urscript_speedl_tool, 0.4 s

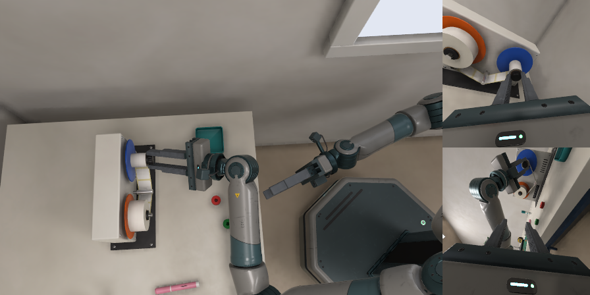R 130 1013 169, -88 -15 -46, -16 99 -1, 52. L -194 972 252, -92 35 19, -4 -57 82, 27. Camera 1096, -1 96 28, 100 1 0

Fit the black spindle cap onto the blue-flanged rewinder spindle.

speedl(in_tool([0.001, 0.001, 0.003, 0.00, 0.00, 0.00]), a=5) # right
rq_move(152) # right
speedl(in_tool([-0.011, -0.001, -0.019, 0.00, 0.00, 0.00]), a=5) # left
rq_move(255) # left
